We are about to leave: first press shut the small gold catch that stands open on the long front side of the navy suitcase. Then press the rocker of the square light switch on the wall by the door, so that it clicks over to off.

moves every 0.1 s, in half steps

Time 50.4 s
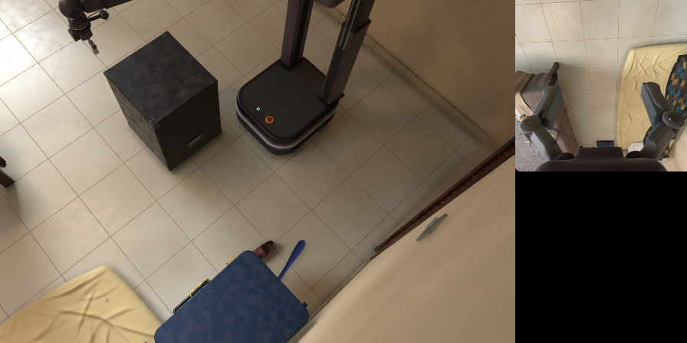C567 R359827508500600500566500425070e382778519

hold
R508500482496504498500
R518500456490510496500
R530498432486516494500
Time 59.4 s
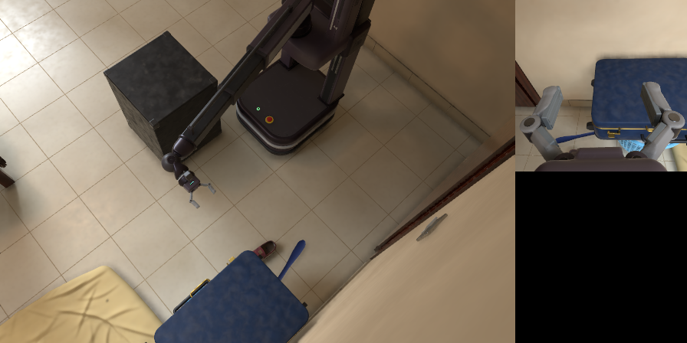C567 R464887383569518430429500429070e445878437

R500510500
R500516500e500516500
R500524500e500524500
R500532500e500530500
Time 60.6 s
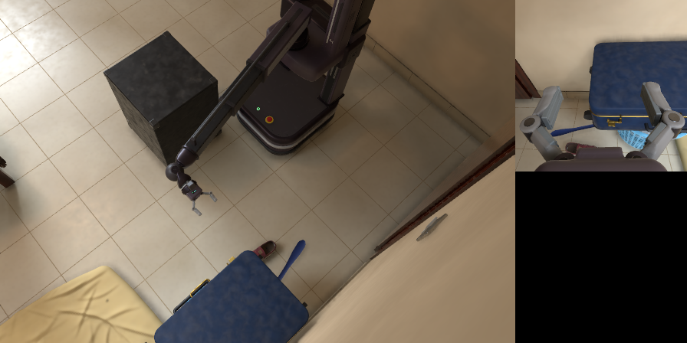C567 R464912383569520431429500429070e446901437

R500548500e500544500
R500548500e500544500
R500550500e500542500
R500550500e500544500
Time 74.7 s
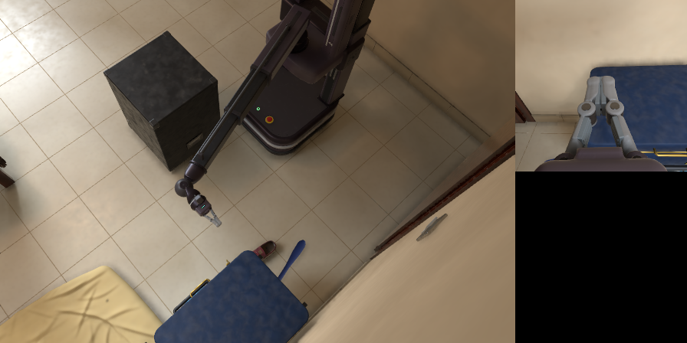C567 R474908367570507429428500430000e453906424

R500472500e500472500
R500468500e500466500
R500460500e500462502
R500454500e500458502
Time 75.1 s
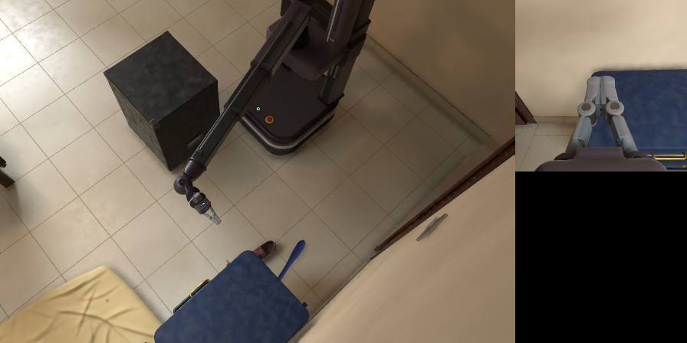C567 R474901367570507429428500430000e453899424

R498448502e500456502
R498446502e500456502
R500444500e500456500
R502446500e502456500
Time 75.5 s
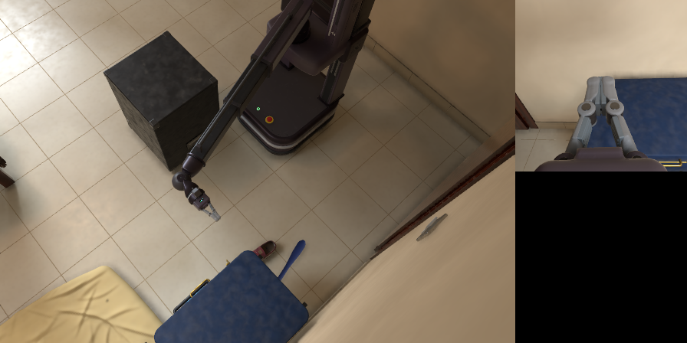C567 R474890367570505428428500430000e453888424

R500452500e500458500
R500450500e500458500
R500450500e500458500
R500450500e500456500
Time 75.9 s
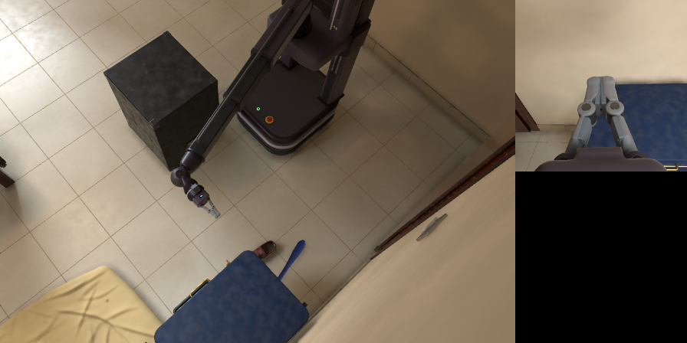C567 R474880367570505428428500430000e453879424

R500450500e500456500
R500450500e500458500
R500450500e500456500
R500450500e500456500
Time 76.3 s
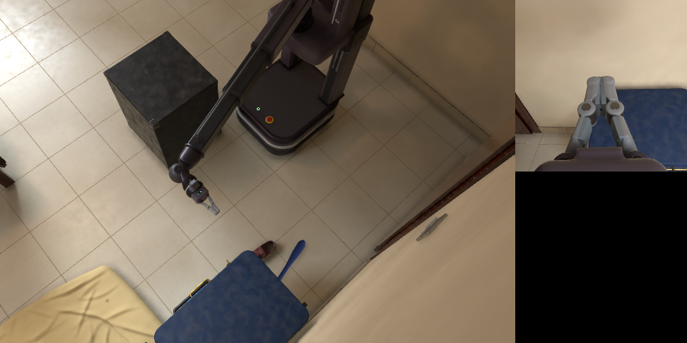C567 R474870367570505428428500430000e453868424

R500450500e500458500
R500452500e500456500
R500450500e500456500
R500450500e500458500
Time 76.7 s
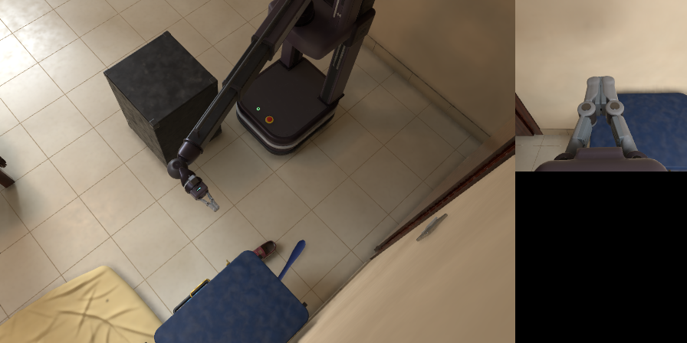C567 R474860367570505428428500430000e453859424

R500450500e500456500
R500450500e500458500
R500450500e500456500
R500452500e500456500
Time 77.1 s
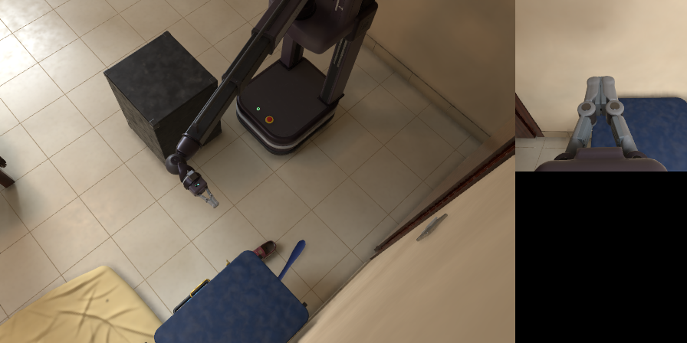C567 R474850367570505428428500430000e453848424

R500450500e500458500
R500450500e500456500
R500450500e500456500
R500452500e500458500
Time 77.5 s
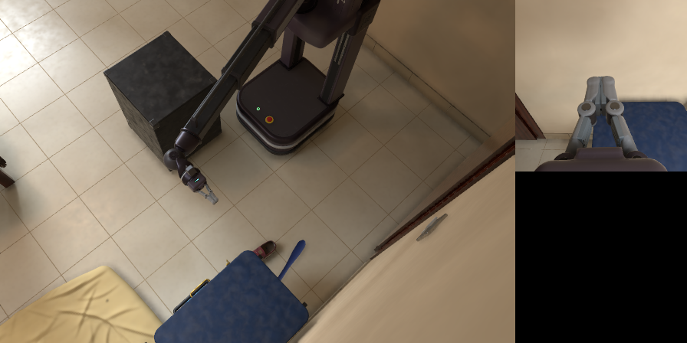C567 R474840367570505428428500430000e453839424

R500450500e500458500
R500450500e500458500
R498452500e500458500
R498450500e500456500
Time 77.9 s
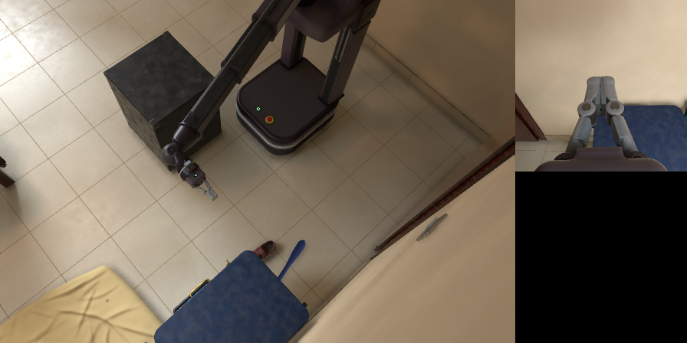C567 R474830367570506428428500430000e453829424

R500452500e500456500
R500456500e502456500
R500464500e502458500
R500472500e500468500
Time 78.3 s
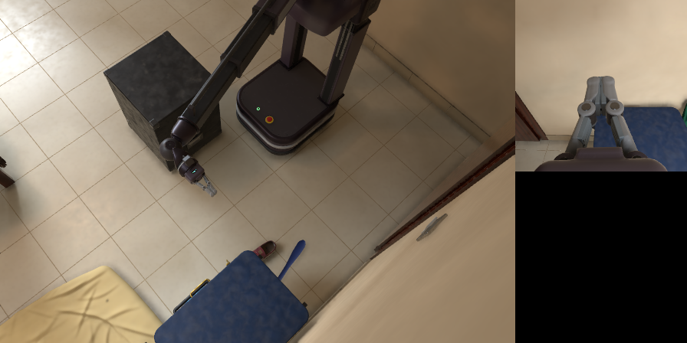C567 R474821367570507429428500430000e453819424

R500482500e500480500
R500490500e500490500
hold
hold
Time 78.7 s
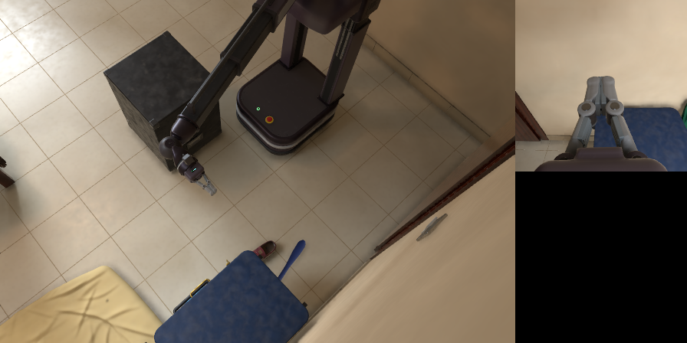C567 R474819367570507429428500430000e453816424

R504498498
R526494490496500500500
R552490482494500498500
R576486474492500498500
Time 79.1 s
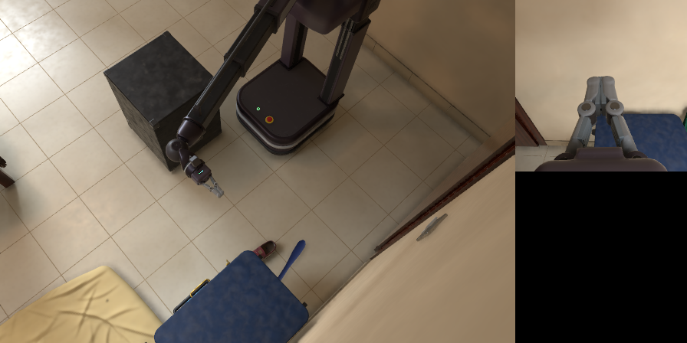C567 R482818364570504428428498430000e458816422

R590482469490498496500
R594480471488498496500
R596480473488500496500
R596480475490500494500
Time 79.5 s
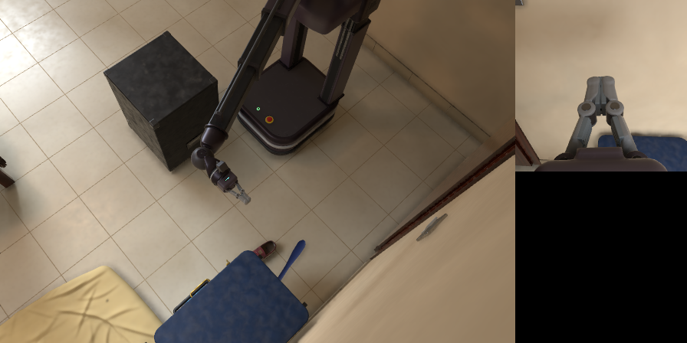C567 R503814358570496429429495430000e477816416

R596480477490500494500
R596482479490500494500
R596482483492500494500
R598482485492500494500
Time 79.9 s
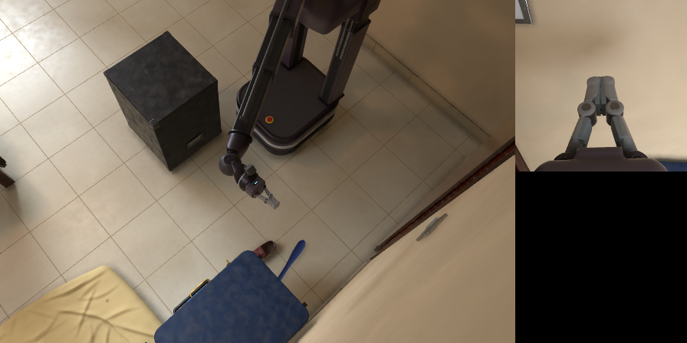C567 R524810353570488429428493430000e496816412

R598482487492500494500
R598484489492500494500
R598484491492500494500
R598484495494502494500
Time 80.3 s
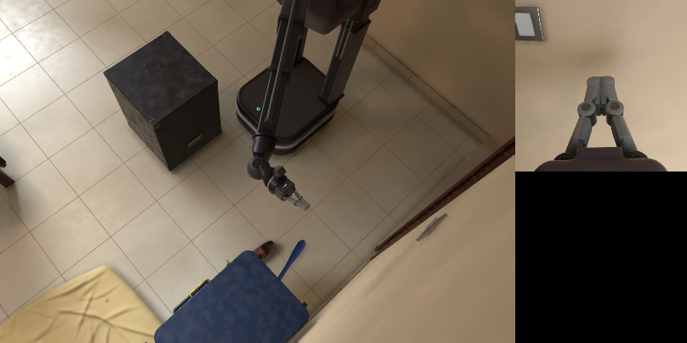C567 R546807351569481430428492431000e516816410

R598486497494502494500
R600486499494500494500
R600486501496500494500
R598486503496500492500
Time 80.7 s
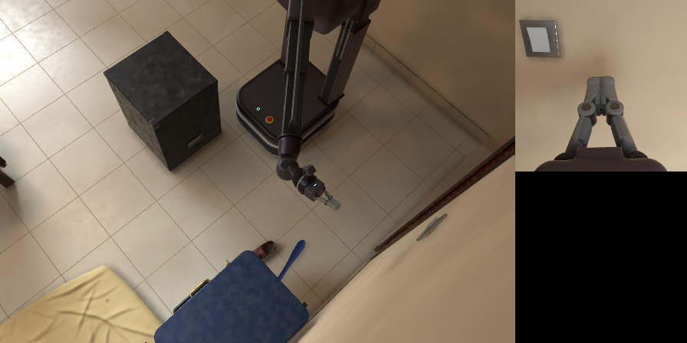C567 R568804351567475431427493432000e536816410

R598488507498502492500
R598490509498502494500
R598490511498500494500
R596490513498500494500
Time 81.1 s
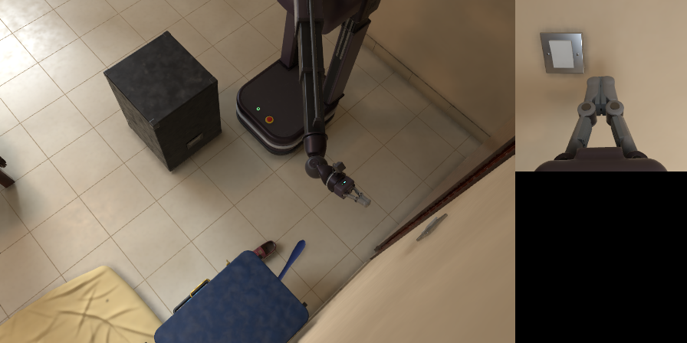C567 R590802353566470430426496432000e556816412

R598492517500502494500
R598492519500502494500
R596494521500500494500
R576496518
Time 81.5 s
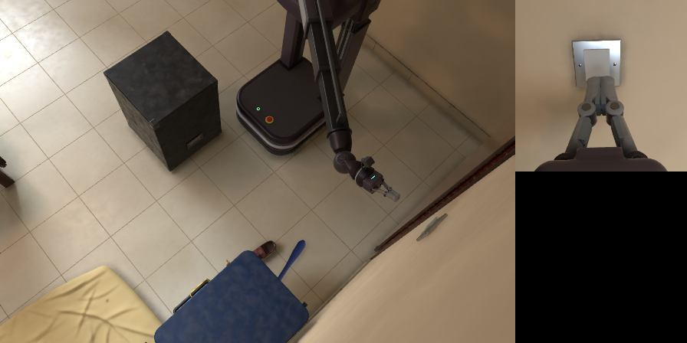C567 R611800357564468430426499433000e576816416

R550498512502500498500
R522498506
hold
hold
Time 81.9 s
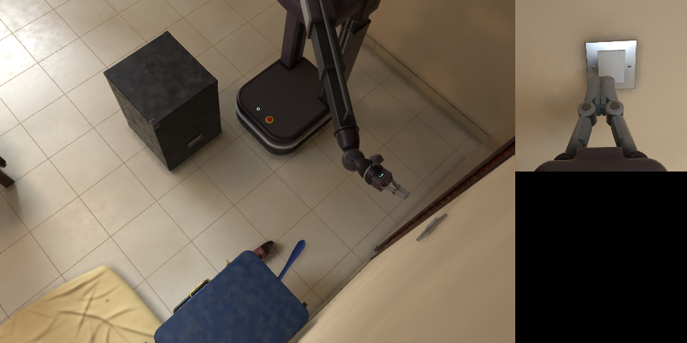C567 R616800358563468430426500433000e582816418

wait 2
R500500500
R508500488
R520498468498500498500
R528498452
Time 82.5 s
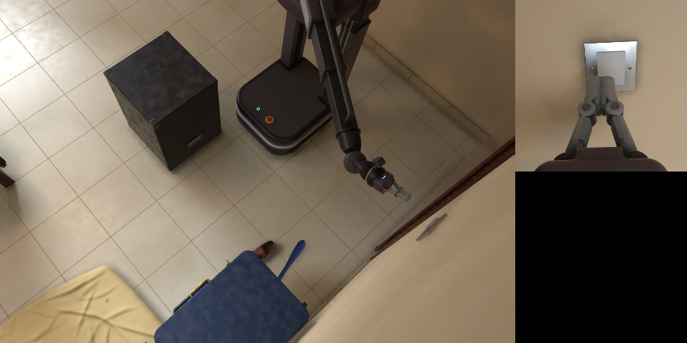C567 R618800355563467430426500433000e584816414

R530498448
R530494448498500498500
R530494450
R528496456
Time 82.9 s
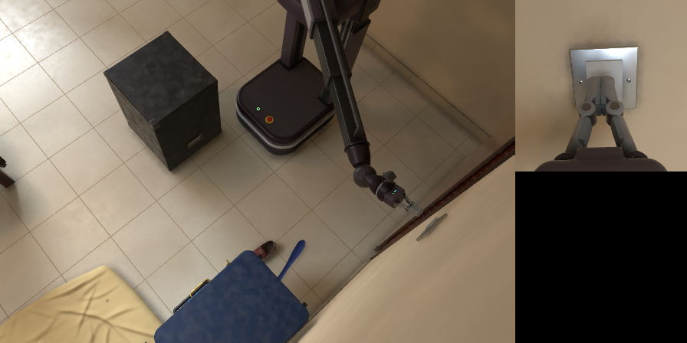C567 R624799344563465430426500433000e591816403

R524498468
R518498480
R514500484
R510500488
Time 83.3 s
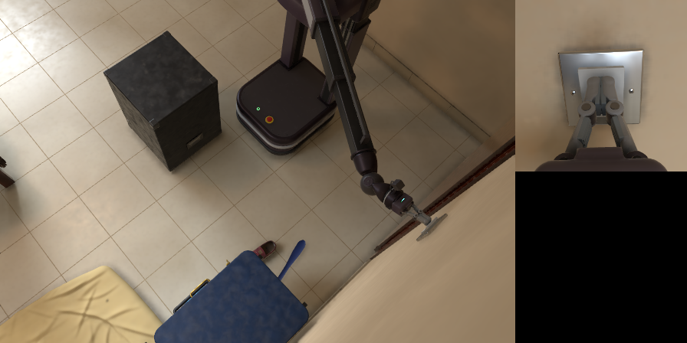C567 R629799338563466430426500433000e595816397

hold
R498502502
R486502514
R468500534498500498540
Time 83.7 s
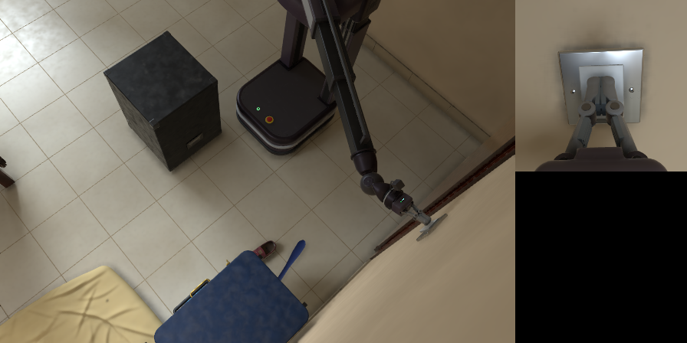C567 R628799339563466430426500433000e594816398

R452498552498500498540
R444500562500500500540
R442500564500500500540
R444498560500500500540
